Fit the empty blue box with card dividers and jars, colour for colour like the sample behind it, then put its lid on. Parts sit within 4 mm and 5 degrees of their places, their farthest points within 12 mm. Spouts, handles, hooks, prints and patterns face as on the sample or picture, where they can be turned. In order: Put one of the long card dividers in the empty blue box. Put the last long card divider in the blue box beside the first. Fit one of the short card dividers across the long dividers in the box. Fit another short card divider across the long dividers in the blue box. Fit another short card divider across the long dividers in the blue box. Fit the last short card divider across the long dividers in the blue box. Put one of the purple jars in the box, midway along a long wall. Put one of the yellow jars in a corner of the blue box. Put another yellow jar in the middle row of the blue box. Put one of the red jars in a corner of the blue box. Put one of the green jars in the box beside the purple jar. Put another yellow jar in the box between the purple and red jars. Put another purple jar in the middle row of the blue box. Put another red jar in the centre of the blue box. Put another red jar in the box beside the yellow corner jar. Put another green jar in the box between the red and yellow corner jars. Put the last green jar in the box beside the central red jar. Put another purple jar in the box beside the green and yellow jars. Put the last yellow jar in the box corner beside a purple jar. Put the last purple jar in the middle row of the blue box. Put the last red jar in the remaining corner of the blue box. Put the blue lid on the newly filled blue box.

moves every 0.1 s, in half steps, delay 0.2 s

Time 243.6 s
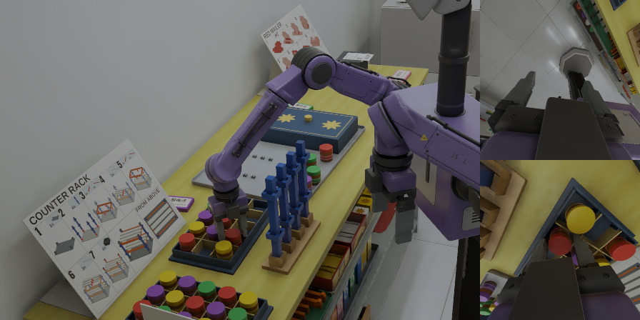C531 R469755579500600500406500466053e531649605 L553682479500600500480500598094e618662439

R534426554496498500500
R556444585493496497500
R571466609492496495500
R578478621491494494500e551440589
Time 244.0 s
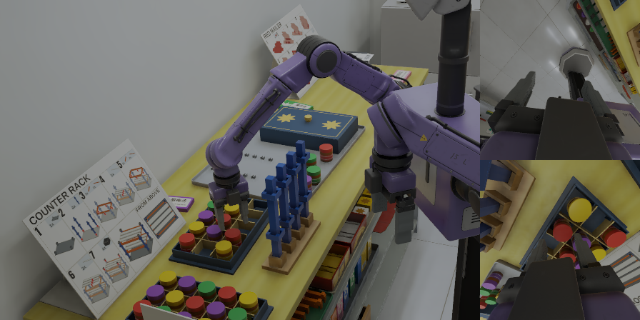C531 R471744582499600499406499465056e536642608 L552682479500600500480500598094e618662439

R579484623490494495500
R582486623492494495500
R581488622492494495500
R582490623492494495500
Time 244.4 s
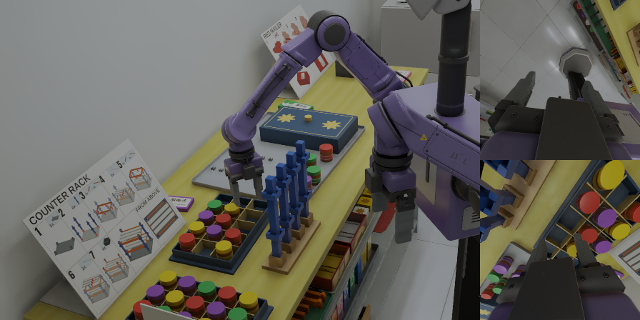C531 R483739601502600494407499463056e544631623 L553682479500600500480500598094e618662439

R582494623491494494500
R582500623491492494500
R582508623491492494500e561492578
R581514622492494495500e550490535
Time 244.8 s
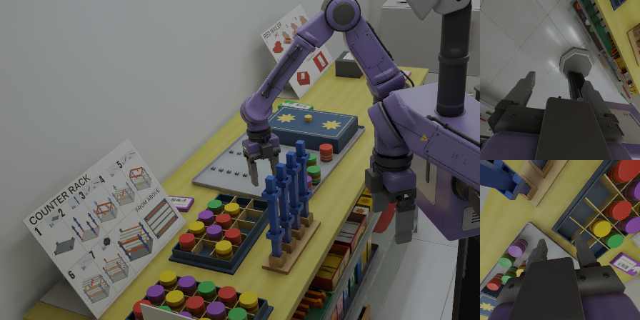C531 R496737620504599489408499460056e555626639 L553682479500600500480500598094e618662439

R581518622492494495500e535486495
R579518623494494494500e519488481
R579518623494494494500e510494489
R579518625494494494500e503500505
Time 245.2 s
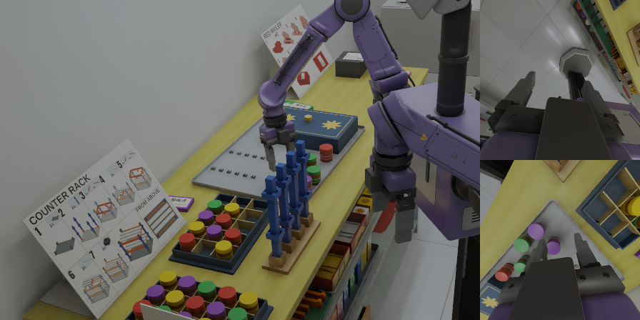C531 R510739640507598484410499457056e564624648 L553682480500600500480500598094e618662439

R576518622492494495500e501506521
R573518617492494495500e499510529
R558514593e498510527
R544510567498496497500e497508521
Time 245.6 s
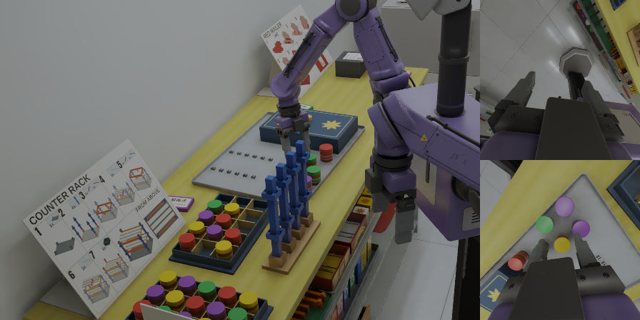C531 R523742660510597479411499454056e566624649 L553682479500600500480500598094e618662440

R524504539
R513502520
hold
hold
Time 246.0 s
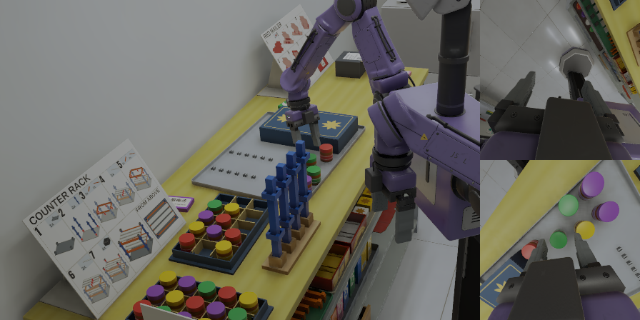C531 R531744672512597477412499452056e566625653 L553682479500600500480500598094e618662439

hold
R500500500
R500504500
R500514500
R502528499
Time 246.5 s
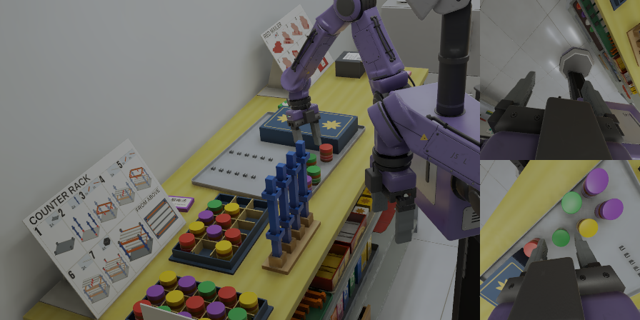C531 R532744673512597477413500451056e566625653 L553682479500600500480500598094e618662439

R500546500502502499500
R500554500
R500548500
R499536498
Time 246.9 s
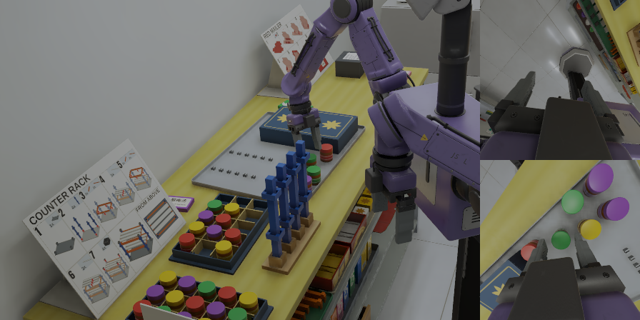C531 R532749673513597478412500452056e563627655 L553682479500600500480500598094e618662439

R499522498
R500512500
hold
hold
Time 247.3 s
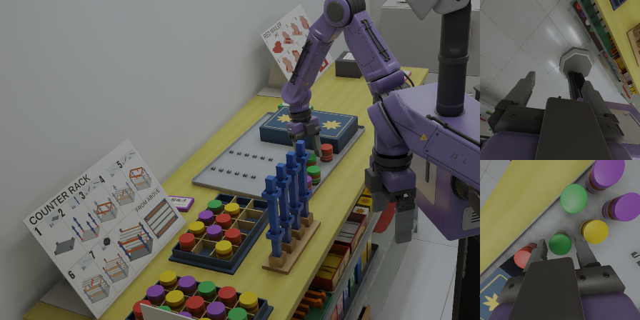C531 R532755673513597478412501452056e560630658 L553682479500600500480500598094e618662439

hold
R500500500500500500460
R502500499500500500460
R502500499500500500460
R500500500500500500490
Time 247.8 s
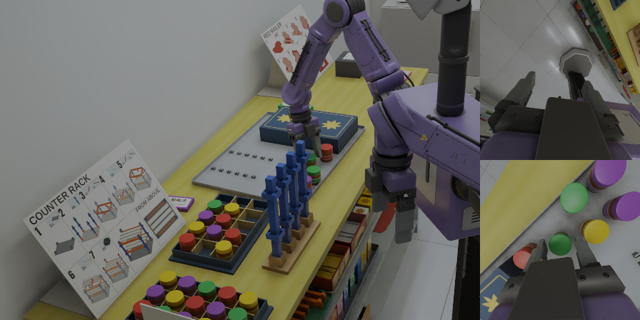C531 R532755673513597478412500452054e559630659 L553682479500600500480500598094e618662439

R500500500500500500490
R500500500500500500490
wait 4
R500486500
R500470500
R499440498
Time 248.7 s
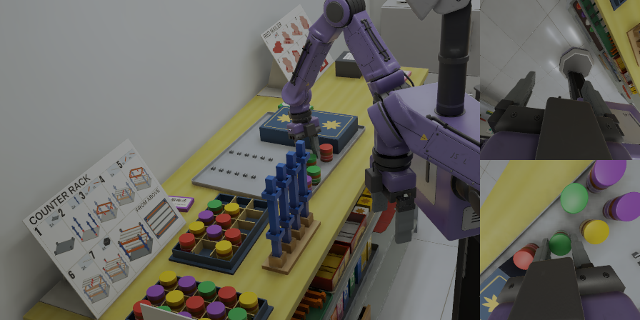C531 R532755673512597478412500452042e559630659 L553682479500600500480500598094e618662439

R495418492e536462449
R478408469e519462417
R457414442500502500500e495468394
R434440417e480482400
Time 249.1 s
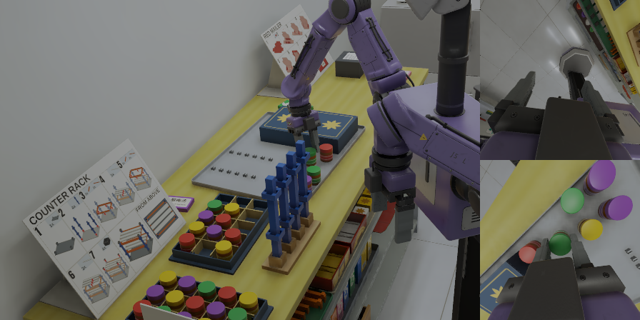C531 R531748673512597478412500452042e564626655 L552682479500600500480500598094e618662439

R420464399497504499500e473494420
R412484390497504499500
R413492387497506499500
R412494385498506501500
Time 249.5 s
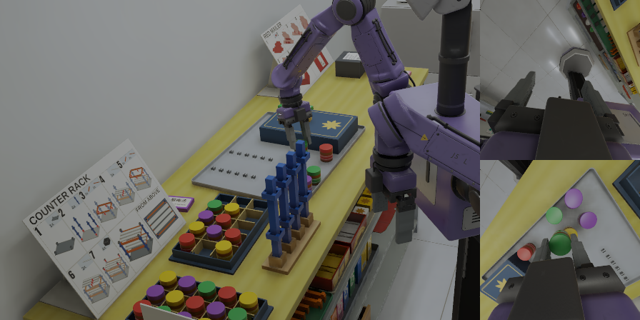C531 R522736662512597479412501453042e562622638 L553682479500600500480500598094e618662439

R412494385498506501500e466512453
R411494384498506501500e465516451
R411494384498506501500e462520451
R411496384e460524452
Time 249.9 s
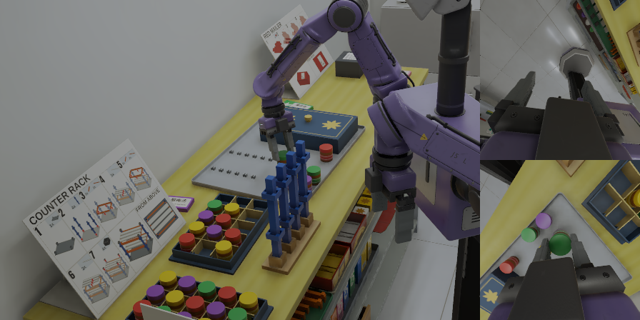C531 R508735644512597478410501456042e557624630 L553682479500600500480500598094e618662440

R411498384498506501500
R411502384
R411506384498506501500
R411508384498506501500
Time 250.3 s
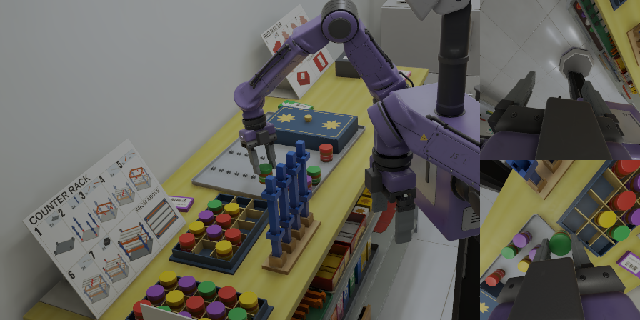C531 R493734625511597477409501458042e550627622 L553682479500600500480500598094e618662440

R409510385498506501500
R410510386498506501500
R410510386499506503500
R410510386499506503500
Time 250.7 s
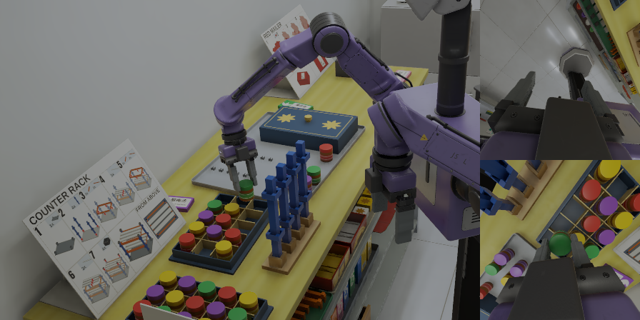C531 R479735606511597477408501461042e542634615 L553682479500600500480500598094e618662440

R412510385499506503500
R414510389498506501500
R418510396
R435508418498504501500
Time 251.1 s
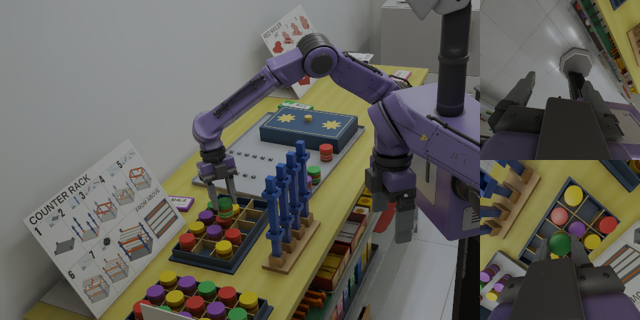C531 R464737588510597477407501464042e533645609 L553682479500600500480500598094e618662440

R452506443
R473502468
hold
hold
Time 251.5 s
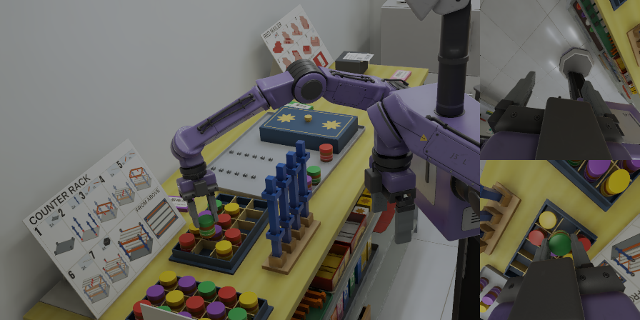C531 R453738573510597477406501465042e526659605 L552682479500600500480500598094e618662439

hold
hold
R497512502
R497528502498502501500
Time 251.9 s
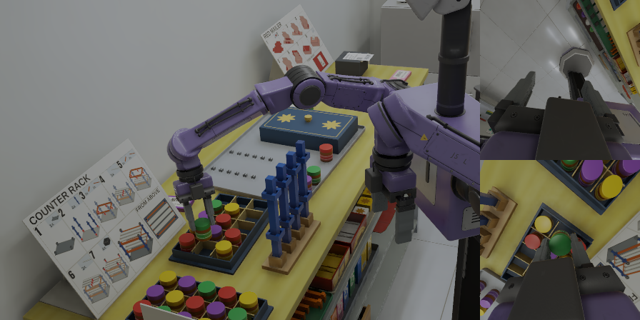C531 R451738571509597476406500466042e525662604 L553682479500600500480500598094e618662440

R498552504
R499570503e492530491
R501572502
R500562500
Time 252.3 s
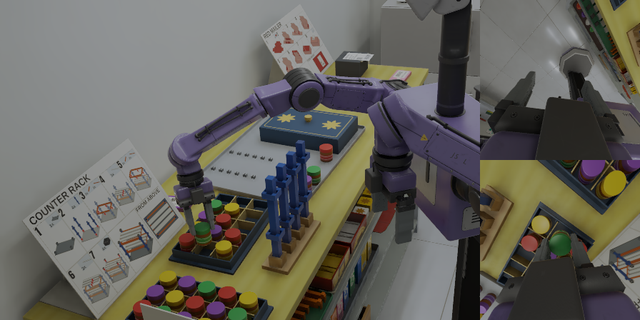C531 R451744572509597475406500467042e524663604 L553682479500600500480500598094e618662440

R500542500
R500526500500500500510
R500510500500500500507
hold
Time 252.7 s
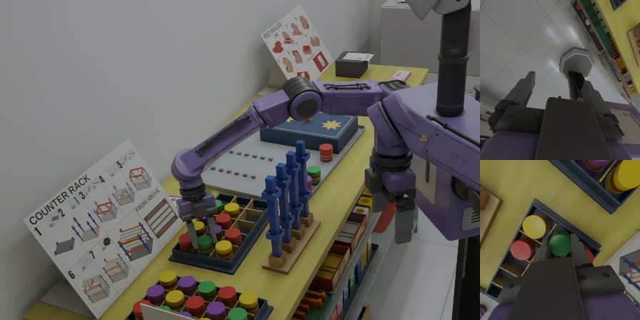C531 R451754572509597475406500467042e522669603 L552682479500600500480500598094e618662439

hold
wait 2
R500490500
R500476500
R500452500
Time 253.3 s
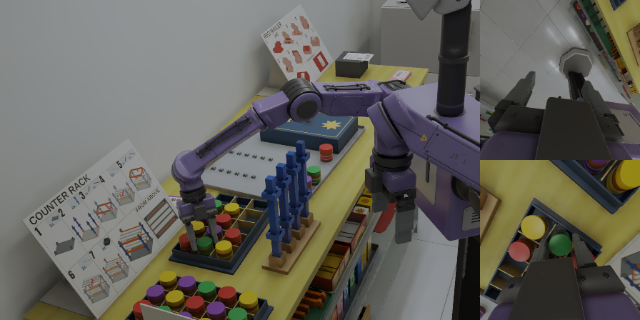C531 R451754572509597475406500467049e522670603 L553682479500600500480500598094e618662439

R501436502500500500514
R501436502
R501448502
R500470500
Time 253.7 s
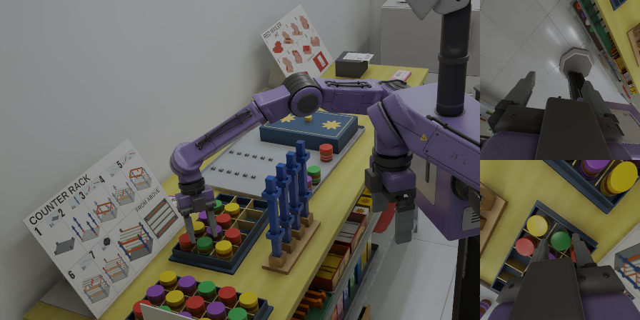C531 R451747572509597475406500467049e523666604 L553682479500600500480500598094e618662439

R500484500
hold
hold
hold
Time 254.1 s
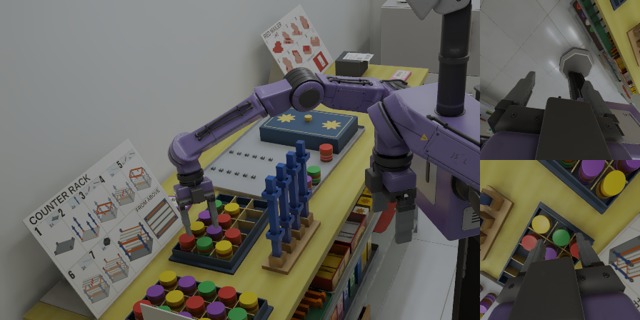C531 R451742572509597475406500467063e524663604 L553682479500600500480500598094e618662439

R500500500
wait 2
B500500499
B500500491
B500500475
R499500503 B500500456
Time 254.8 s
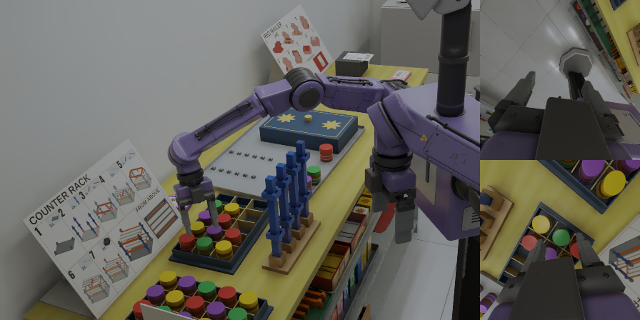C531 R451742572509597475406500467063e524663604 L552682479500600500480500598094e618662439

L496498505 B500500441
R498502508 B500500433
B500500432
L501500502 B500500437
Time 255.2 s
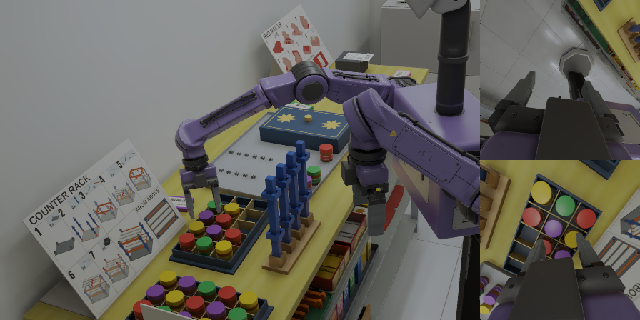C531 R453742594505597475402500480063e528663614 L541682489500600500493500600094e603662440

B500500448
B500500463
R501498497 B500500481
R500498496 L502500496
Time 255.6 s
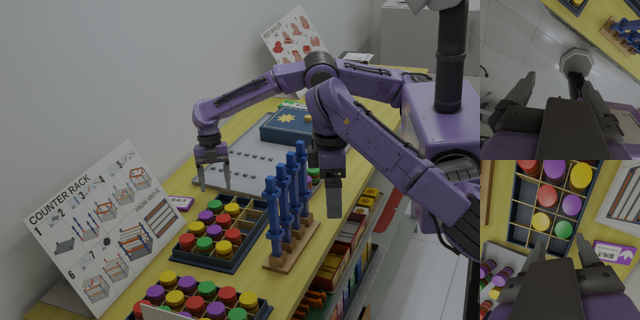C531 R459742623501596474400500497063e538663630 L528682504500600500510500599094e580661445

R500498493
hold
hold
hold
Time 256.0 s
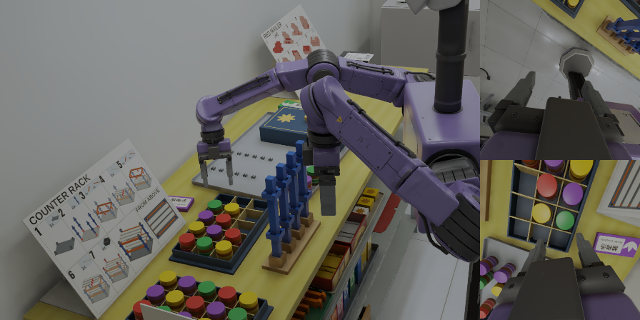C531 R460742625500596474400500499063e540663633 L527682505500600500512500599094e576661447

hold
L500500500
R500500500
hold
hold
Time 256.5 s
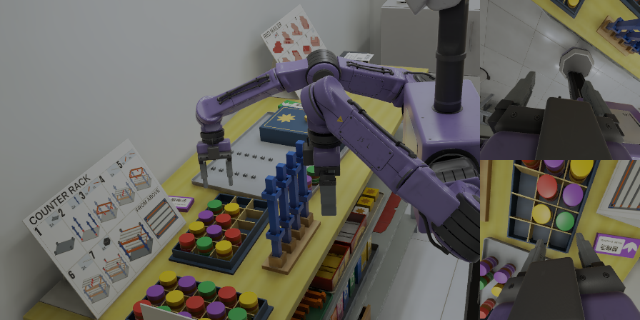C531 R460742625500596474400500499063e540663632 L527682505500600500512500599094e576662446

R514498508
R532496513503498501500
R565490525507498500500
R594486538512496500500
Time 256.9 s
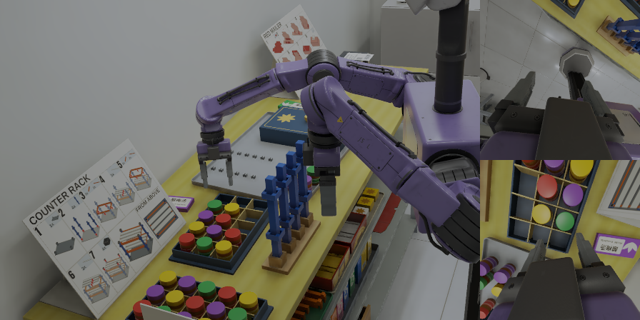C531 R460742625500596474400500499063e540663632 L527682505500600500512500599094e576662446

R620482548514496500500
R633482554514494500500e577398476
R637486556514494500500e580408473
R639490557513494499500e579422476
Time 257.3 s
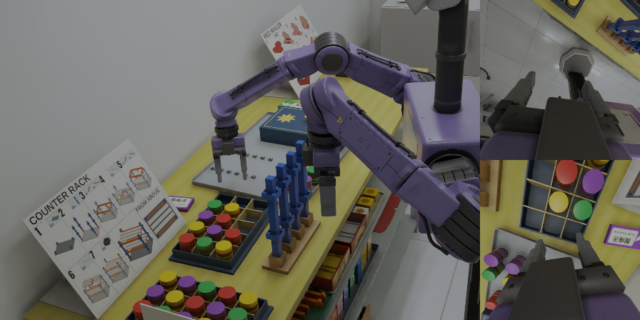C531 R473740630500598479400500497063e547649630 L527682505500600500512500599094e576662446

R639500557513496499500e575434481
R639510557515494498500
R637520556516494499500
R636526554516494499500
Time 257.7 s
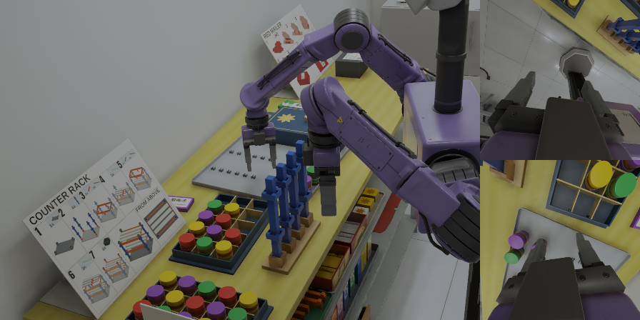C531 R495738639500599486400499494063e560634627 L527682505500600500512500599094e576662446

R633528554514494500500e553468490
R623526550513496499500
R599520542511496498500
R570516529509498499500
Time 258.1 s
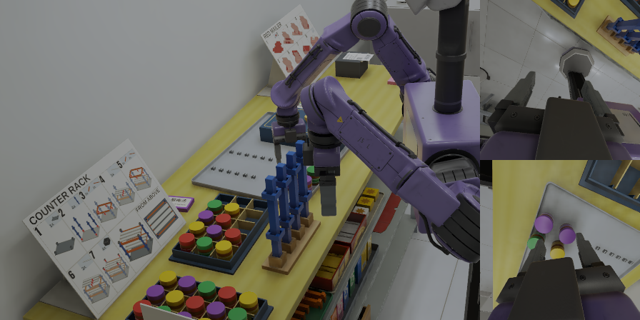C531 R518742648500600495400499491063e571627625 L527682505500600500512500599094e576662446

R540510515504498500500
hold
hold
R501500502
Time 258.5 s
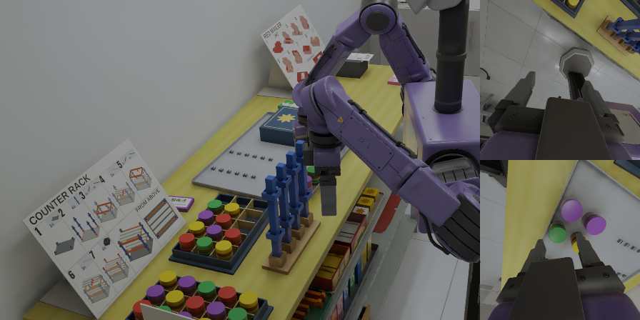C531 R531745653500600500401500489063e576624625 L527682505500600500512500599094e576662446

hold
hold
R500508500
R500520500
R500538500
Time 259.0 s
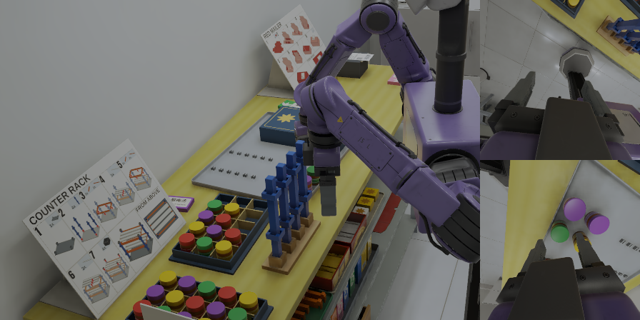C531 R532745654500600500401500489063e576624625 L527682505500600500512500599094e576662446

R500552500
R500552500
R500542500
R501528502
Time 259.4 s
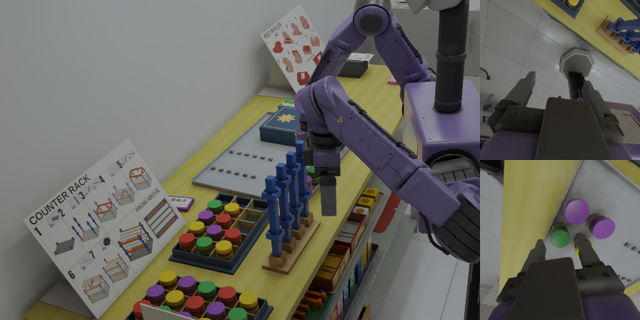C531 R532751654500600500401500489063e572626627 L527682505500600500512500599094e576662446

R500516500
R500508500
hold
hold
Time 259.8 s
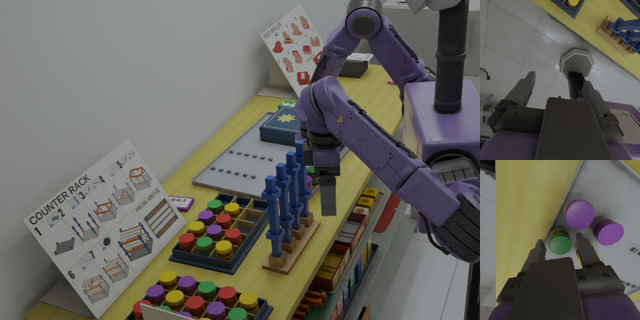C531 R532756654500600500401500489063e568628630 L527682505500600500512500599094e576662446

R500500500500500500460
R500500500500500500460
R500500500500500500460
R500500500500500500490
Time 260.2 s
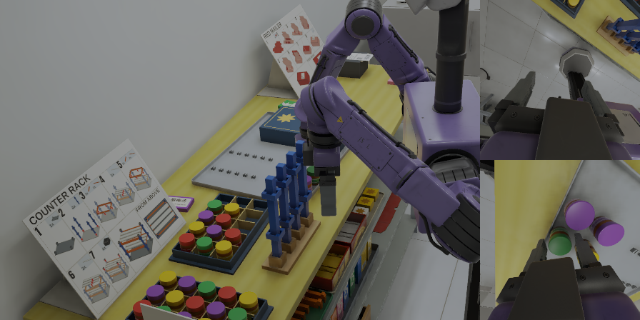C531 R532756654500600500401500489044e567629630 L527682505500600500512500599094e576662446

R501500502500500500490
R501500502500500500490
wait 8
R501488502
R503472501e518490477
R500444500e540478466
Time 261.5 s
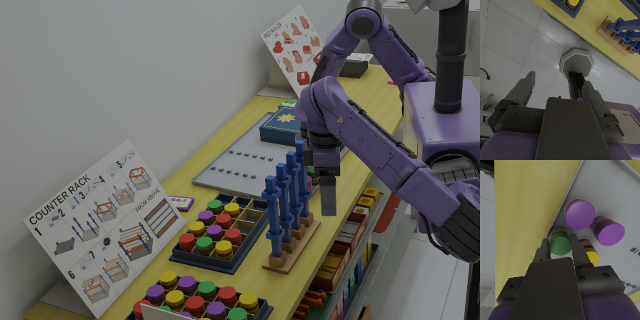C531 R532756654500600500401500489042e567629631 L527682505500600500512500599094e576662446

R495422496
R474408488500498500500
R447412476500496500500e539486471
R416434463502494499500e508500486
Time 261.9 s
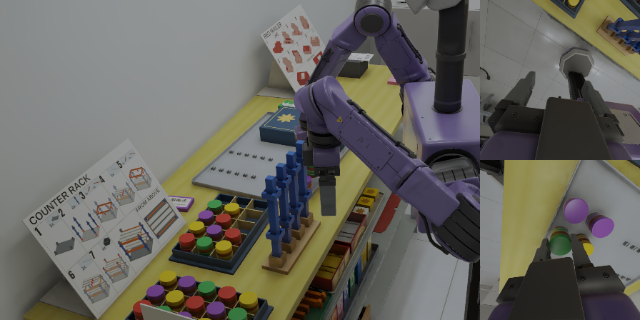C531 R532747654500600500401500489042e573626626 L527682505500600500512500599094e576662446

R395460450502492499500e476512503
R385480437500490500500e458522508
R384488428498490501500e450526510
R389490421498490501500e448530511
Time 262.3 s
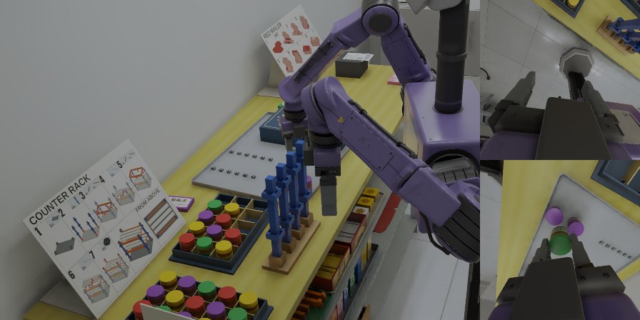C531 R518737648501600501401501485042e576625623 L527682505500600500512500599094e576662446

R394490413498490501500e447532514
R399492407498488501500e447536505
R405496401499488503500e447540502
R414500393499488503500e447544498
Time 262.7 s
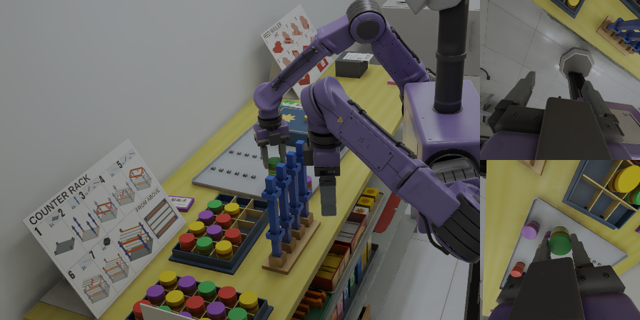C531 R500735635501600500402501479042e567629624 L527682505500600500512500599094e576662446

R423504385499490503500e447548495
R433508382498490501500e448552492
R442514378498490501500e448556488
R451518380500490500500e449560490
